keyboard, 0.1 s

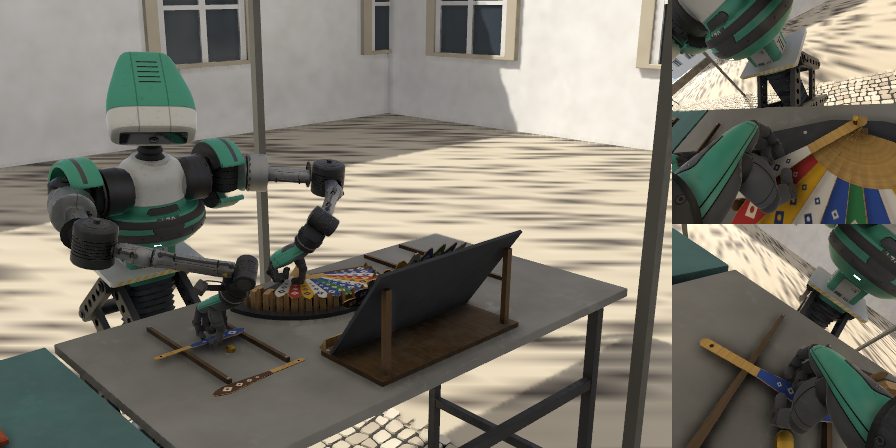R -303 751 1609, -11 99 -8, -66 -1 75, 12, tips 18 28 107, 18 66 108, 6 43 74, -10 41 66, -21 39 59. L -136 708 1868, 2 99 16, 99 1 -17, 8, tips 17 -29 107, 18 -62 108, 7 -44 68, -10 -41 61, -22 -40 56. Base. Camera 757, 0 28 96, 100 1 0

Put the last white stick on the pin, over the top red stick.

R> x3 index 0 -2 0 L> r6 z3 thumb 0 1 0 index 0 -1 0
